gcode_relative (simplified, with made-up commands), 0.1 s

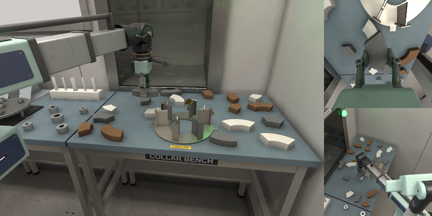R 371 607 887, 0 0 -100, -2 -100 0, 45. Base. Camera 563 -109 1174, -15 88 -45, 99 15 -4

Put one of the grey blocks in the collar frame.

G91 G1 X18.3 Y-21.3 Z0.2 A-0.1 B0.0 C-8.8 S33.0
